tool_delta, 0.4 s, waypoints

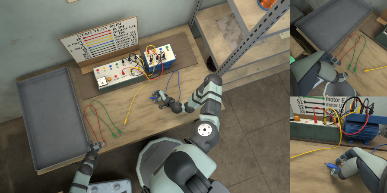R 51 1432 347, -68 74 -2, -3 0 100, 12, tips 13 22 104, 13 57 105, 6 37 62, -9 34 55. L -240 1256 48, 56 65 51, 76 -65 0, 17, tips 13 -19 104, 13 -60 105, 5 -37 62, -8 -34 56. Base. Camera 2268, 0 97 24, 100 0 0

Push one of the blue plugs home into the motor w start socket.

R496500506500500500493t500506499i501493499m500500498r500500500 L500500500500500500501t500500500i500500500m500500500r500500500 B500500500
